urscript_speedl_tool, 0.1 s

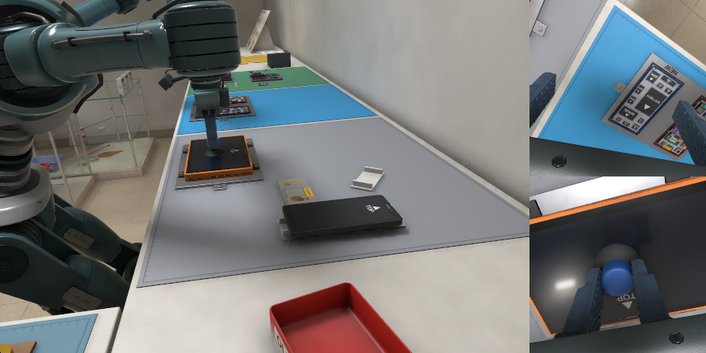R -131 275 794, -1 100 2, -12 -2 99, 27. L -215 101 1067, 0 100 0, -46 0 89, 110. Base. Camera 1179, -2 42 91, 100 6 0

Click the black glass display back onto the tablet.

speedl(in_tool([0.000, 0.000, 0.025, 0.02, 0.03, -0.03]), a=5) # right
rq_move(218) # right
speedl(in_tool([0.000, 0.000, 0.000, 0.00, 0.00, 0.00]), a=5) # left
rq_move(0) # left
set_base([0.000, 0.000, 0.00])
